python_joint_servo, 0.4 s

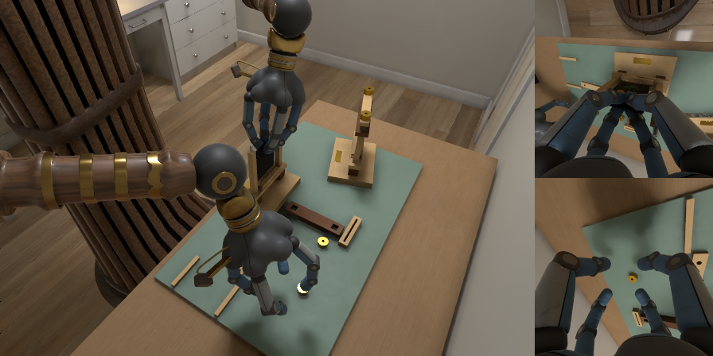R joints 78 41 -119 98 19 -63 -65, 604 -279 97, 37 -2 -93, -31 94 -15, 67, tips 0 -43 178, 43 0 179, 0 44 179, -44 0 179. L joints 67 28 -112 110 41 -85 -2, 452 -1 182, -6 -34 -94, -61 76 -23, 3, tips 0 11 179, 11 0 178, -2 -12 178, -13 -1 178. Torso joints 652. Base. Camera 714 -577 720, -29 64 -72, 92 40 -2
right.servo_j([1.364, 0.708, -2.069, 1.711, 0.331, -1.097, -1.139])
right.gripper.move(0.067)
right.move_thumb(0.000, -0.043, 0.178)
right.move_index(0.043, 0.000, 0.179)
right.move_middle(0.000, 0.044, 0.179)
right.move_ring(-0.044, 0.000, 0.179)
left.servo_j([1.174, 0.483, -1.948, 1.920, 0.716, -1.480, -0.031])
left.gripper.move(0.003)
left.move_thumb(0.000, 0.011, 0.179)
left.move_index(0.011, 0.000, 0.178)
left.move_middle(-0.002, -0.012, 0.178)
left.move_ring(-0.013, -0.001, 0.178)
torso.move(0.652)
base.move(0.000, 0.000, 0.000)

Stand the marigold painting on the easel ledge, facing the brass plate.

right.servo_j([1.364, 0.708, -2.068, 1.711, 0.332, -1.098, -1.140])
left.servo_j([1.170, 0.487, -1.960, 1.916, 0.695, -1.467, -0.033])
left.gripper.move(0.000)
left.move_thumb(-0.001, -0.002, 0.171)
left.move_index(-0.005, 0.000, 0.168)
left.move_middle(0.002, 0.005, 0.168)
left.move_ring(0.004, 0.005, 0.168)
